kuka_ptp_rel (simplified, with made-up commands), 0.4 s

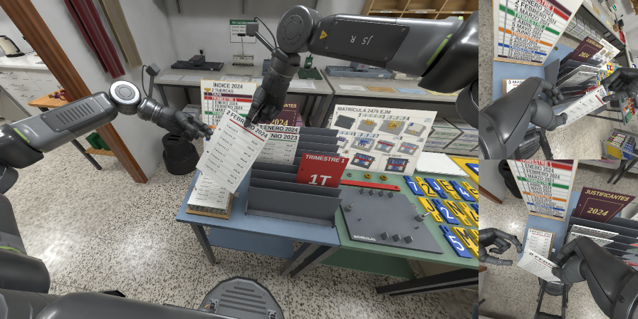R joints 119 16 -105 75 -54 76 -100, 461 44 354, -52 48 -71, 75 -14 -64, 0, tips 15 39 124, 23 52 125, 6 53 125, -10 43 56, -22 42 51. L joints 91 64 -86 96 135 -59 52, 454 174 308, -40 -87 -28, -80 18 58, 28, tips 15 -25 124, 24 -68 125, 7 -69 125, -10 -40 66, -21 -39 60. Torso joints 376. Base. Head 8 45. Camera 74 14 600, 70 10 -71, 14 -99 0

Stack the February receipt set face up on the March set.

R: PTP_REL {A1 -0.04, A2 -0.08, A3 -0.01, A4 -0.12, A5 0.01, A6 0.03, A7 -0.04}
L: PTP_REL {A1 -0.79, A2 0.08, A3 -0.46, A4 4.71, A5 -2.31, A6 4.93, A7 3.74}
L: GRIP(16.7)
L: SET_thumb({thumb_x 0.2, thumb_y -3.6, thumb_z 0.0})
L: SET_index({index_x 0.0, index_y 5.3, index_z 0.0})
L: SET_middle({middle_x 0.0, middle_y 6.3, middle_z 0.0})
